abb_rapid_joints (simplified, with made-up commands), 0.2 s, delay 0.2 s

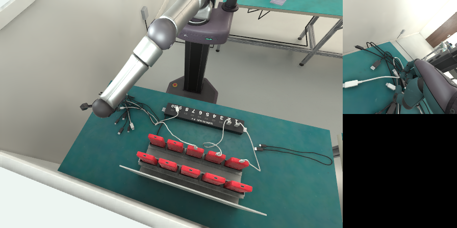R joints 10 84 -35 40 7 92 136, 546 -291 42, -8 -5 -100, -95 -31 9, 9, tips 17 30 107, 18 65 108, 7 44 74, -10 40 67, -21 39 60. Torso joints 746. Base. Camera 865 135 754, -42 -18 -89, -29 96 -6
MoveAbsJ [9.6,84.4,-34.9,39.9,7.1,91.7,136.0], v10, fine, tool0;
g_MoveTo 9.4;
Set_thumb [17.1,29.7,106.9];
Set_index [17.7,64.8,107.9];
Set_middle [6.7,43.6,73.7];
Set_ring [-10.0,40.0,66.7];
Set_little [-21.3,39.1,60.1];
Set_torso [746.2];
Set_base [0.0,0.0,0.0];

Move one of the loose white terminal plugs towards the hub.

MoveAbsJ [10.0,85.4,-34.6,38.9,7.3,91.4,136.0], v20, fine, tool0;
g_MoveTo 11.6;
Set_thumb [17.1,27.8,106.9];
Set_index [16.8,65.7,107.9];
Set_middle [6.7,43.6,73.8];
Set_ring [-10.0,40.0,65.7];
Set_little [-21.0,39.1,60.4];
Set_base [0.1,0.2,0.0];
